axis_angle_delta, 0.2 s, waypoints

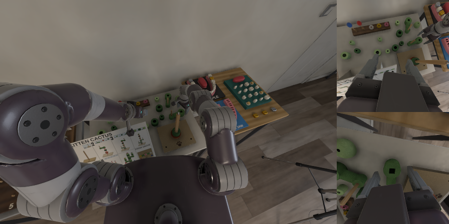R 566 -157 72, 1 -1 -100, -82 -58 0, 78. L 379 125 351, 54 -11 -84, -17 -99 2, 78. Base. Head -4 57. Camera 13 -5 894, 55 -4 -84, -7 -100 0

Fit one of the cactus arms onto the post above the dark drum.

right position: 0.2 0.2 -0.4; rotation: 0.76 -0.37 -0.53 0.7
left position: 0.3 2.0 0.7; rotation: 0.16 0.23 0.96 3.4
base: 0.0 0.0 0.0
